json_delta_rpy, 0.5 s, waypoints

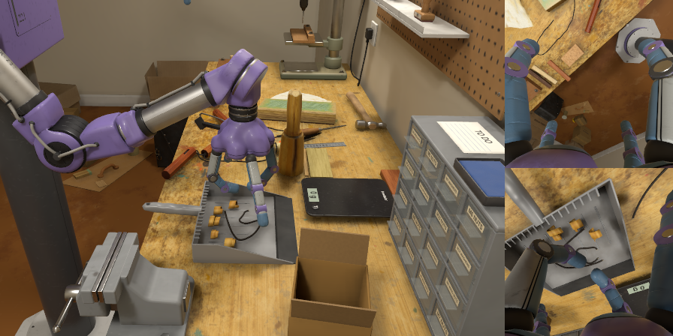R 602 -260 873, 0 0 -100, 97 26 0, 18, tips 0 -19 163, 139 0 163, 0 18 163, -144 0 159. L 444 406 1199, 0 0 -100, 0 -100 0, 195, tips 0 110 179, 110 0 179, 0 -110 179, -110 0 179. Camera 589 -1101 1411, 3 87 -50, 100 -3 1

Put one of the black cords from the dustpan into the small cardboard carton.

{"right": {"position": {"x": 0.0, "y": -1.4, "z": -22.2}, "rotation": {"roll": 0.0, "pitch": -0.1, "yaw": -0.1}, "thumb": {"thumb_x": 0.0, "thumb_y": 0.2, "thumb_z": -0.2}, "index": {"index_x": 5.7, "index_y": 0.0, "index_z": -4.6}, "middle": {"middle_x": 0.0, "middle_y": 0.8, "middle_z": 0.5}, "ring": {"ring_x": -1.7, "ring_y": 0.0, "ring_z": -1.5}}, "left": {"position": {"x": 0.1, "y": 0.1, "z": 0.1}}}
